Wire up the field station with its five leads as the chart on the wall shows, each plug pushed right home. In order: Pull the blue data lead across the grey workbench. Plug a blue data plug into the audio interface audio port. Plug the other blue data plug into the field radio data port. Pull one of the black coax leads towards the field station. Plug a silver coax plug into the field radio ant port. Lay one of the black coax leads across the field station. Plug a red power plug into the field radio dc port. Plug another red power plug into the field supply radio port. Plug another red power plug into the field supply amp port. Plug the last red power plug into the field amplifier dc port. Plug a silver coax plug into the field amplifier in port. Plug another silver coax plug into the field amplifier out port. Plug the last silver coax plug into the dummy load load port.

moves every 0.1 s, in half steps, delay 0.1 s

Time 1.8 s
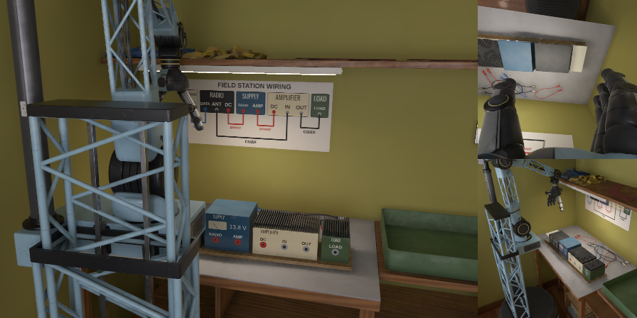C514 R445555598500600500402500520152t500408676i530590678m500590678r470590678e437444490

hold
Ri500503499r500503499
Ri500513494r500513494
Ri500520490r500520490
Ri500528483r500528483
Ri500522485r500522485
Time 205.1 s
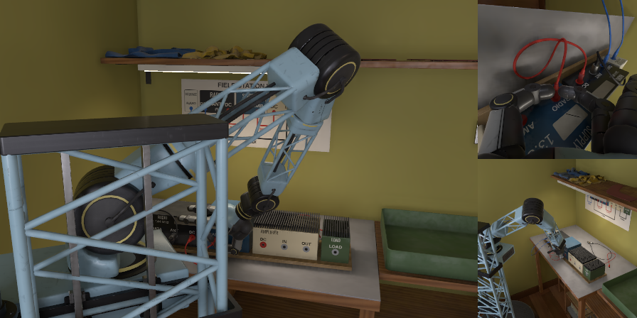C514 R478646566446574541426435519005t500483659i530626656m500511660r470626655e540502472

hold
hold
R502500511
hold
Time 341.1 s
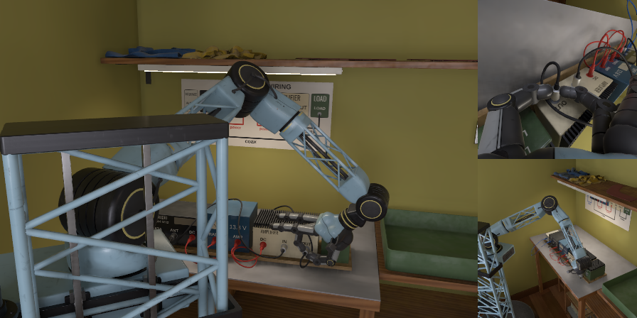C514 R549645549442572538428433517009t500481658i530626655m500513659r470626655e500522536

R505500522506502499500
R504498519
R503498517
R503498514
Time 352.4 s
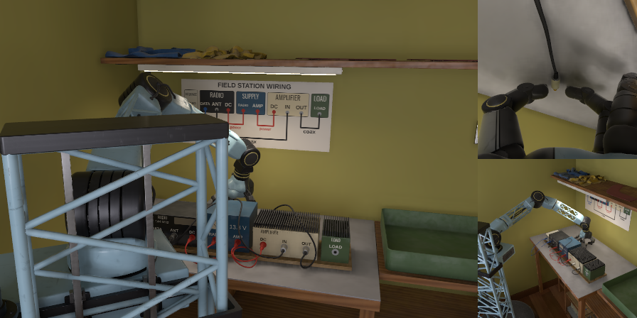C514 R495651645484595527409496459028t500473658i530619662m500524660r470620661e432531556

R502512501499500502500i500503497
R500510500i500503497r500505496
R500510500i500503497r500505496
R498510499
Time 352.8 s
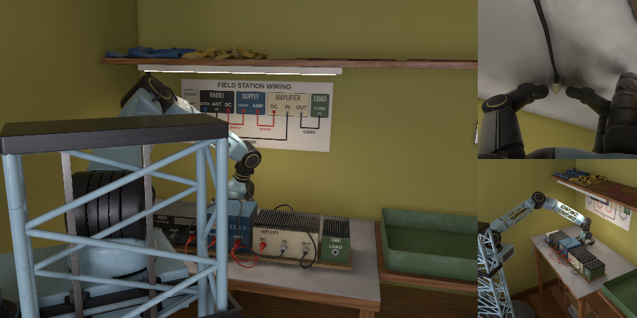C514 R495653645483595526409495459029t500473658i530617664m500525660r470620661e433532557

R500510500i500505496
R500510500
R500512500
R500512500i500505496
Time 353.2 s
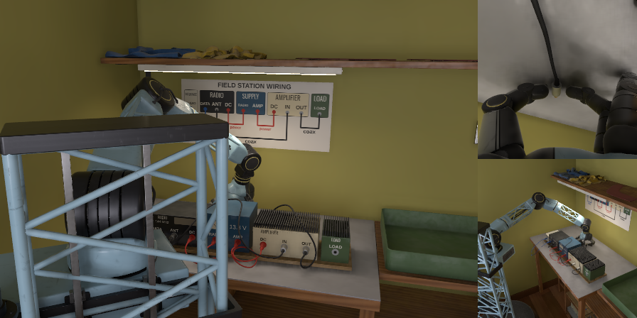C514 R495655645483595526409495459029t500473658i530618663m500525660r470625657e434534557

R500512500
R500500500
R498498499t500499501i500503497
Rt500499501
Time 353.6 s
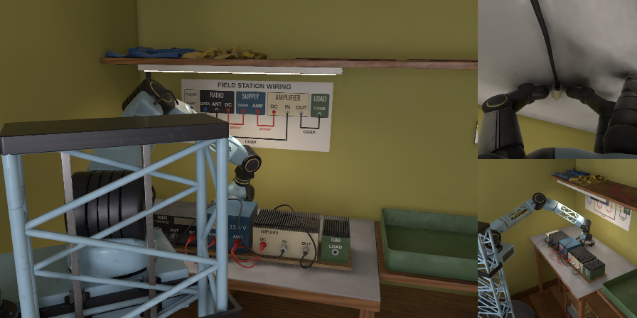C514 R495657645483595526409495459028t500473657i530623659m500525660r470625657e434534558

hold
hold
hold
R501500496t500502501m500498500
R502500494t500505500m500495500
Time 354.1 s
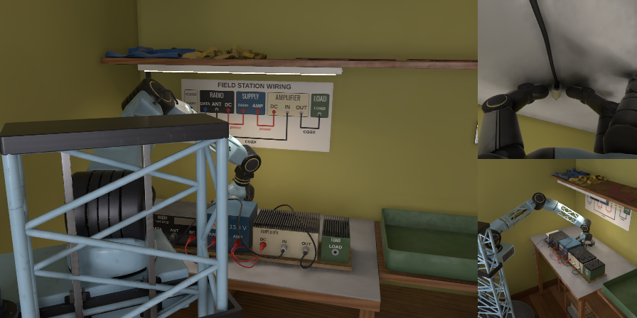C514 R495656645483595526409495459029t500473658i530625656m500525660r470625657e434534558

R503500495m500495500
Rt500504500m500495500
Rt500503500m500495500
Rm500495500
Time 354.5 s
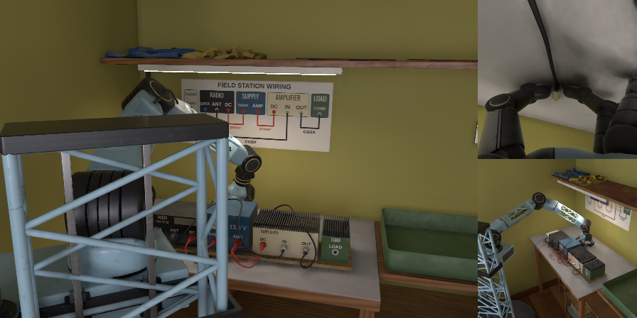C514 R495656644483595526409495459019t500477658i530625656m500520660r470625657e434534557

Rt500503500m500495500
Rt500504500m500498500
Rt500507496i500496503m500487493r500497502
Rt500515490i500493506m500474482r500494505
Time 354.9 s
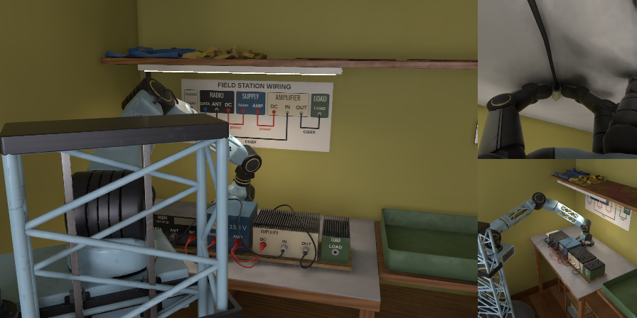C514 R496656644483595526409495459013t500480658i530625656m500516661r470625657e434534557

Rt500521485i500493506m500466473r500493506
Ri500492506m500467475r500492506
Rt500522486i500492506m500465474r500492506
R500500500t500520488i500492506m500468478r500492506
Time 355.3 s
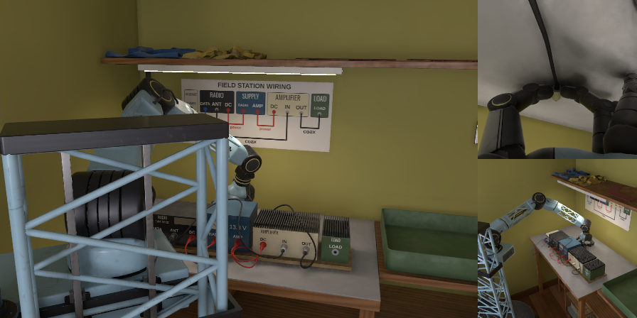C514 R495656644483595526409495459010t500481657i530620661m500515659r470618663e434534557

Rt500522486i500492506m500465474r500492505
Rr500492505
Ri500492506r500492505
Ri500507494r500509494
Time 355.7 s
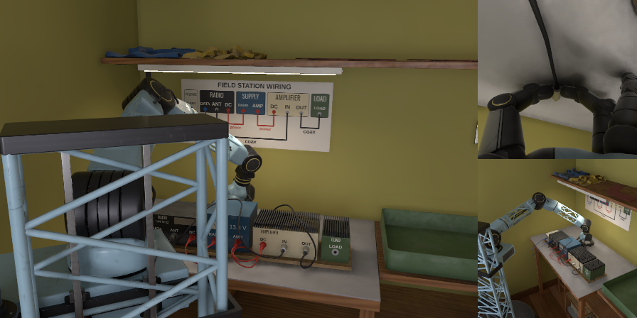C514 R495656644482595526409494460009t500482657i530617663m500514660r470607670e434534557

Ri500515486r500520485
Ri500517484r500520485
Ri500511489
Ri500500501
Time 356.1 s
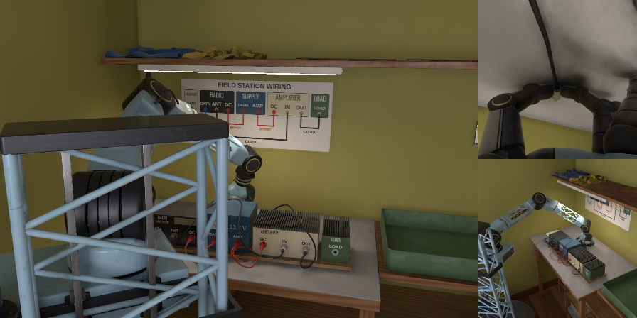C514 R495656644483595526409495459009t500482657i530631650m500514660r470624657e434534557

Ri500494506
hold
hold
hold
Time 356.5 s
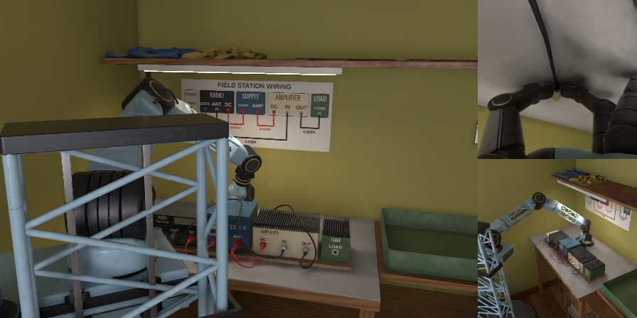C514 R495656644483595526409495459009t500482657i530626656m500514660r470626655e434534557

hold
R501482498
R504460498500502500500
R507424493501504498500
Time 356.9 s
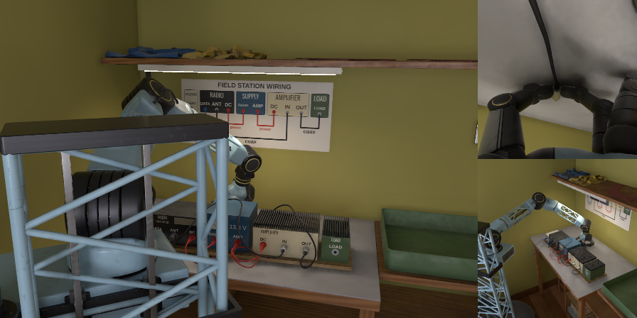C514 R495655644483595526409495459009t500482657i530623659m500514660r470626655e433533557

R510394488501506498500
R521376475501508498500
R532376459502510501500
R546388437506512502500
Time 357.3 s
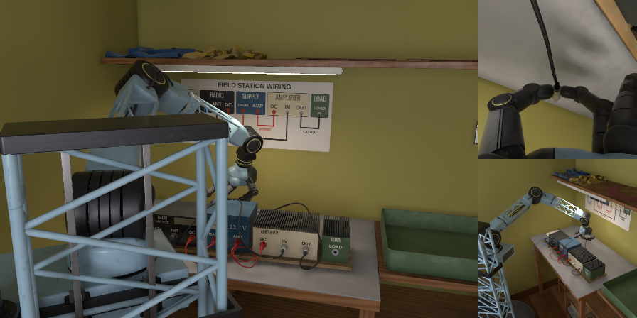C514 R499631640486595529407497465009t500482657i530622659m500514660r470626655e430515550

R556404417508512503500
R560418405508514503500
R565428401509514504500
R565432397509514504500
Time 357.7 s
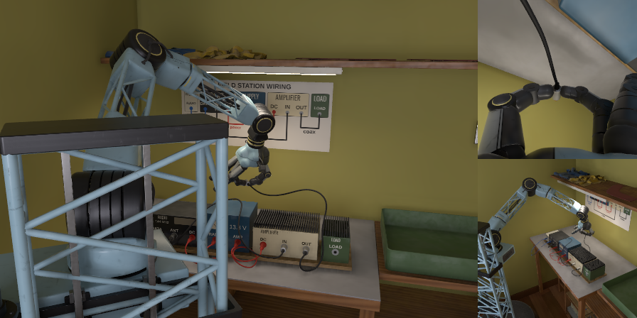C514 R509613625487593536404497473009t500482657i530622659m500514660r470626655e431500542

R567434393508514503500
R564436391505514503500
R558440390502514504500
R555446383497514505500
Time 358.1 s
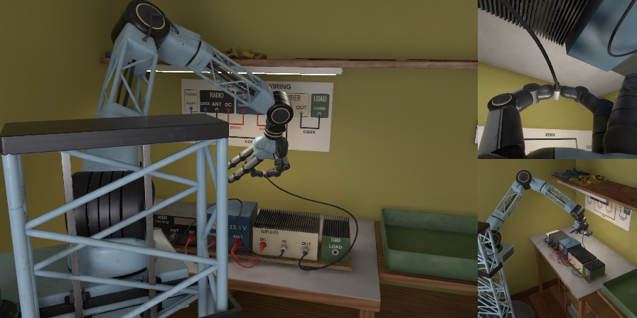C514 R523599602489589544402496483009t500482657i530622659m500514660r470626655e437483529

R551450378493514507500
R547452378490512508500
R547454378490512508500
R545454376490512508500
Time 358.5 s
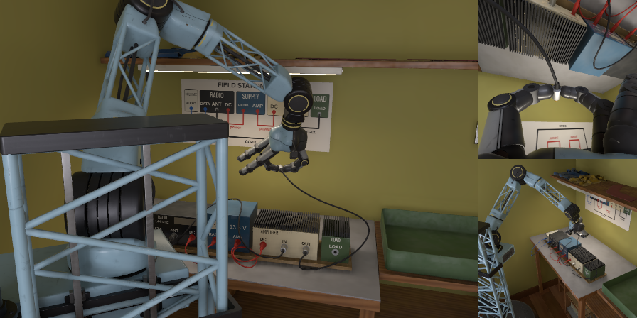C514 R533587576490590543401492493009t500482657i530622659m500514660r470626655e441473518

R546454375490512508500e521476468
R546456375488512507500e523480472
R544460374487512508500e530482472
R541468372488510511500e539488477
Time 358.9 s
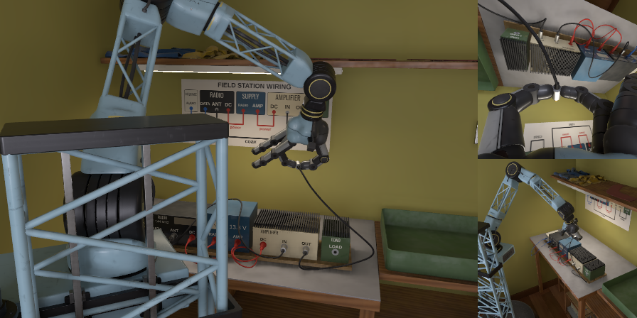C514 R543576545488592538401486505009t500482657i530622659m500514660r470626655e447465508

R539480368487510513500
R534492367486508515500
R528500366486506517500
R527504364485506519500
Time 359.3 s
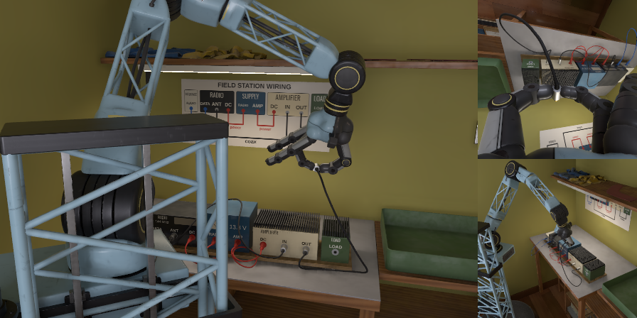C514 R550573517482593532404477513009t500482657i530622659m500514660r470626655e459464504

R528510370485506519500
R527528393488504518500
R526546417490504520500
R523570453494504520500
